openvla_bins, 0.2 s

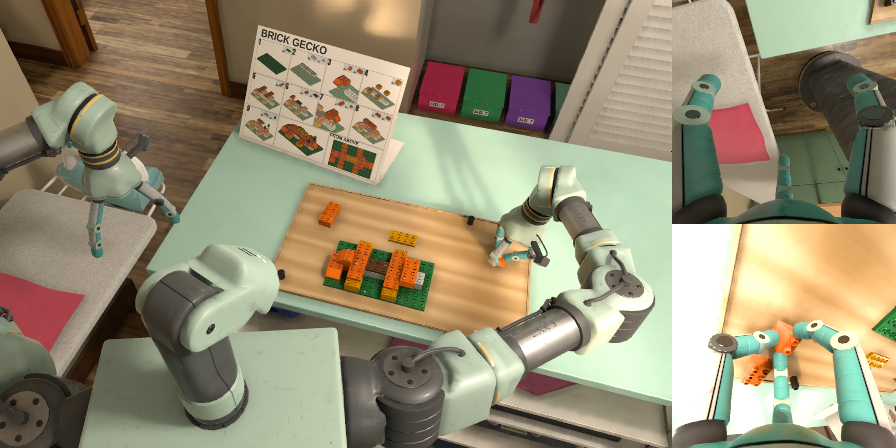R 369 68 1180, -20 59 79, -92 -40 7, 23, tips 0 -14 142, 21 7 145, -21 7 145. L -380 -9 968, -2 65 76, 100 -4 6, 142, tips 0 82 147, 71 -41 147, -71 -41 147. Base. Camera 970, 2 -65 -76

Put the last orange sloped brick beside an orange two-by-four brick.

91 123 99 133 129 124 15 128 128 128 128 128 128 128 128 128 128 128 128 128 128 128 255 128 128 128 128 128 128 128 128 128 128 128 128
